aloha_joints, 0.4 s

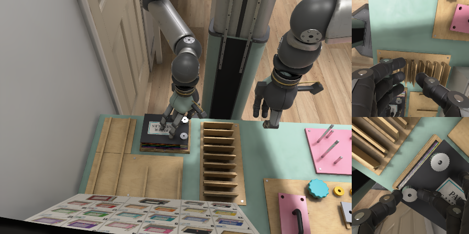R joints -15 14 -37 114 32 -94 43, 308 -114 65, 1 0 -100, 82 -58 0, 20, tips 0 -20 145, 23 78 145, 0 17 146, -23 79 144. L joints 88 30 -112 127 -72 -16 17, 353 119 217, 1 0 -100, 98 20 1, 15, tips 0 17 145, 23 -16 147, 0 -15 147, -23 -16 147. Torso joints 913. Base. Camera 793 0 783, -55 -17 -82, -26 96 -2
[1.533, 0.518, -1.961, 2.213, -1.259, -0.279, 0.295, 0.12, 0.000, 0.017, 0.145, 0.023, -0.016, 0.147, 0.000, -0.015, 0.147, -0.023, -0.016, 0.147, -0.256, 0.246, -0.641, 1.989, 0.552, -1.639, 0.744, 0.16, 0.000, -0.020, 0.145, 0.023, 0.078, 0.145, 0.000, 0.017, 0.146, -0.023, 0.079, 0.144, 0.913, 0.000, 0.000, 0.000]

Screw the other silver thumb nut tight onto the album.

[1.532, 0.518, -1.962, 2.212, -1.258, -0.280, 0.294, 0.12, 0.000, 0.017, 0.145, 0.023, -0.016, 0.147, 0.000, -0.016, 0.146, -0.023, -0.016, 0.147, -0.174, 0.288, -0.779, 1.961, 0.911, -1.661, 1.417, 0.04, 0.000, -0.011, 0.142, 0.023, 0.077, 0.146, 0.000, 0.005, 0.141, -0.023, 0.078, 0.145, 0.913, 0.000, 0.000, 0.000]
